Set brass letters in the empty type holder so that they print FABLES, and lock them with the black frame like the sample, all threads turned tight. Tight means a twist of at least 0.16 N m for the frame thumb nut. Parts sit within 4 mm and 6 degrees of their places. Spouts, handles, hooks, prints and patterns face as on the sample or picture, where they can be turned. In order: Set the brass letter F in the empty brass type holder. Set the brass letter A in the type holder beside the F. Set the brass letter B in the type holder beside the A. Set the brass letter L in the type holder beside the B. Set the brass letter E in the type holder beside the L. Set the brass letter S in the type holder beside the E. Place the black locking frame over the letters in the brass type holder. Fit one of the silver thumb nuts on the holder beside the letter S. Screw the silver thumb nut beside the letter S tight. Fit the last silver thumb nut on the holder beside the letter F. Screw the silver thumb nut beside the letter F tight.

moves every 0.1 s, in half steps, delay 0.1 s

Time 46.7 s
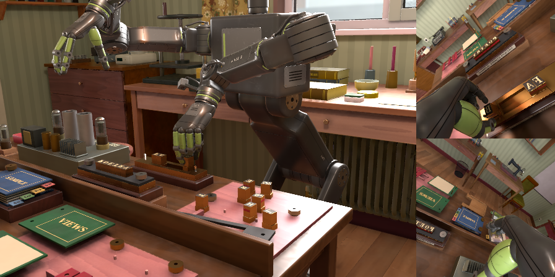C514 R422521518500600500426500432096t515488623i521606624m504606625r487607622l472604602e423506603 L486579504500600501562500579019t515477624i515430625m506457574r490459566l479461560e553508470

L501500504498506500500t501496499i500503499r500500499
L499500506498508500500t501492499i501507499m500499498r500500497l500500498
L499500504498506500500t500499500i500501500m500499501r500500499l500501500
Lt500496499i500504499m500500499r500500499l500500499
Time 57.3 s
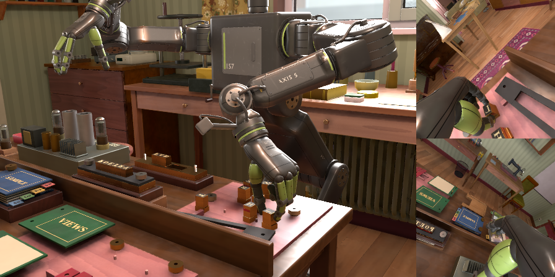C514 R422521517500600500426500432096t515488623i521606624m504606625r487607622l472604602e423506603 L527586436500600500436500577009t515471625i515436626m507457574r490460566l479461559e582513468

Lt500497499i500504499
Lt501492497i501508497m500500497r500500497l500499498
Lt501491497l501500497
Lt501490497i502509497m500500497r500500497l501500497
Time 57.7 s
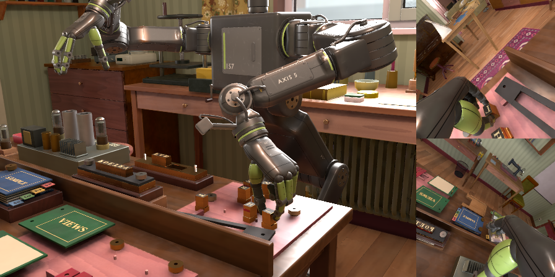C514 R422521517500600500426500432096t515488623i521606624m504606625r487607622l472604602e423506603 L527586436500600500436500577008t515470624i515438625m507457572r490460564l479461558e582513468

Lm500500497r500500497l501500497
Li501509498m500500497r500500497
Lm500500497r500500497l500500498
L499488504m500500497r500500497l500500498
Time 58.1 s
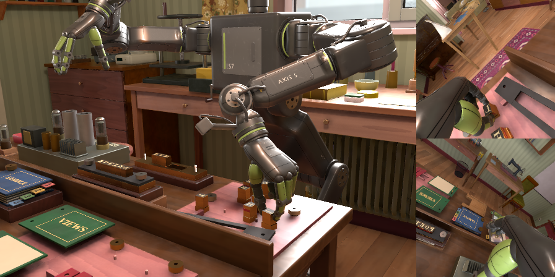C514 R422521517500600500426500432096t515488623i521606624m504606625r487607622l472604602e423506603 L527586436500600500436500577007t515469624i515437626m507456568r490460560l479461555e582513468

L499470504
L497452506500502500500m500500497r500499498l500499498
Re502496498 L494440513500504500500e506468501
L482442529500510500500
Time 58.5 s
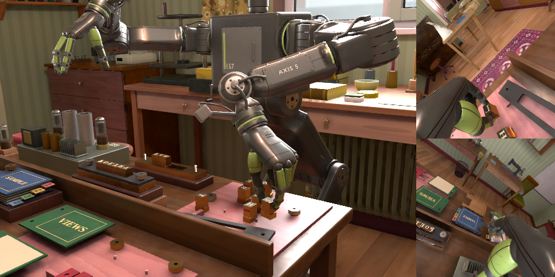C514 R423521517500600500427500432096t515488623i521606624m504606625r487607622l472604602e423506603 L526577437500600500437500578007t515469624i515437626m507456565r490460558l479460552e584509468

L469452549500518500500t500491498m500499498r500499499l500499499
L455466569500528500500
L444484583500536500500
L438494592500544500500i502510497r499499499l500499499e464486497
